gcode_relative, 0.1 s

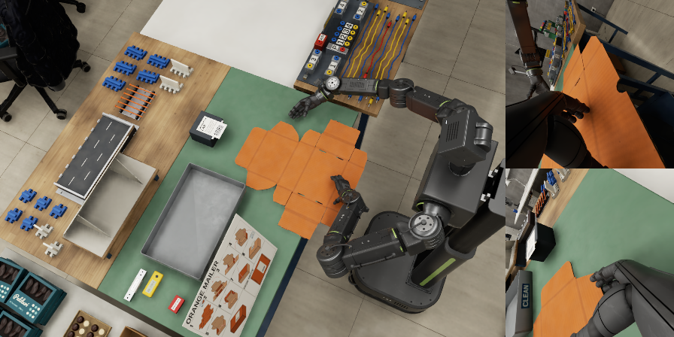R 685 -195 79, 14 99 -8, 74 -16 -66, 81, tips 13 -11 103, 18 89 104, 3 90 106, -11 90 102, -24 88 86. L 406 43 11, 44 8 -89, -29 96 -5, 81, tips 13 11 103, 18 -89 104, 3 -90 105, -11 -90 102, -24 -88 86. Base. Camera 266 788 1853, 25 -34 -91, -90 -44 -8

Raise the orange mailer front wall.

T2 G91 G1 X-0.7 Y0.4 Z-2.6 A0.1 B-4.1 C0.2 S80.6
